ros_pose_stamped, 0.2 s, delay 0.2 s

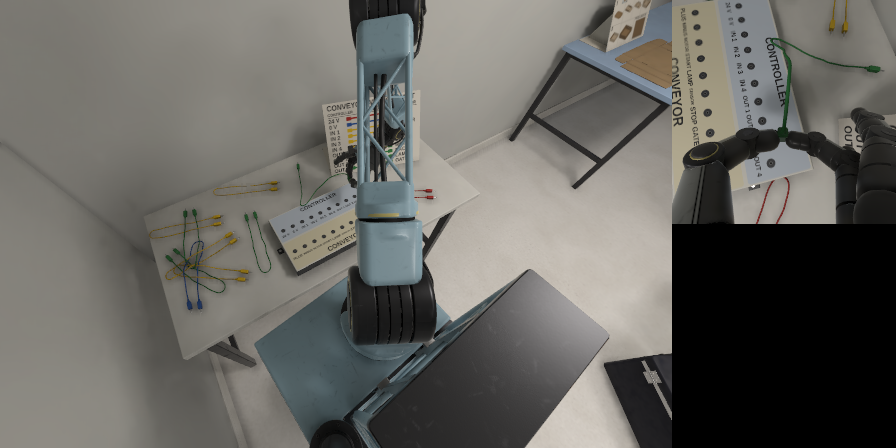R 554 -328 117, 20 48 -86, 93 -38 0, 6, tips 0 -18 157, 30 96 176, 0 12 160, -30 95 176. Base. Head -37 58. Camera -4 162 969, 43 -32 -85, -60 -80 0
pose: {position: {x: 0.5539, y: -0.3281, z: 0.1174}, orientation: {x: -0.800, y: -0.537, z: -0.223, w: 0.148}}
gripper: {position: 0.0062}
thumb: {thumb_x: 0.0000, thumb_y: -0.0176, thumb_z: 0.1568}
index: {index_x: 0.0303, index_y: 0.0955, index_z: 0.1759}
middle: {middle_x: 0.0000, middle_y: 0.0119, middle_z: 0.1595}
ring: {ring_x: -0.0303, ring_y: 0.0950, ring_z: 0.1765}
base: {forward: 0.0000, left: 0.0000, turn_left: 0.000}
head: {pan: -0.646, tilt: 1.009}

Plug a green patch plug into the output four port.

pose: {position: {x: 0.5269, y: -0.3629, z: 0.1012}, orientation: {x: -0.798, y: -0.454, z: -0.343, w: 0.200}}
gripper: {position: 0.0000}
thumb: {thumb_x: 0.0000, thumb_y: -0.0053, thumb_z: 0.1496}
index: {index_x: 0.0303, index_y: 0.0954, index_z: 0.1760}
middle: {middle_x: 0.0000, middle_y: -0.0088, middle_z: 0.1459}
ring: {ring_x: -0.0303, ring_y: 0.0954, ring_z: 0.1763}
